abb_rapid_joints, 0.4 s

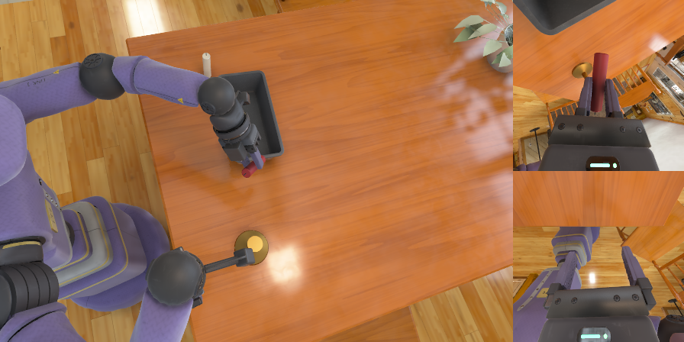R joints 125 70 -83 114 -69 113 -131, 318 -246 184, 0 0 -100, 0 -100 0, 68. L joints 108 2 -78 49 -82 71 -81, 518 -88 157, 24 -51 -83, 73 -47 50, 18. Torso joints 194. Camera 369 -271 777, 23 25 -94, 90 -42 11
T_ROB_R: MoveAbsJ [125.3,70.2,-82.7,114.2,-69.2,113.2,-131.1], vmax, fine, tool0;
T_ROB_R: g_MoveTo 68.0;
T_ROB_L: MoveAbsJ [108.0,2.2,-78.2,49.1,-82.4,70.6,-80.5], vmax, fine, tool0;
T_ROB_L: g_MoveTo 18.3;
Set_torso [193.8];

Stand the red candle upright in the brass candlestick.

T_ROB_L: MoveAbsJ [105.4,3.1,-77.7,60.3,-84.5,59.3,-48.5], vmax, fine, tool0;
T_ROB_L: g_MoveTo 0.0;
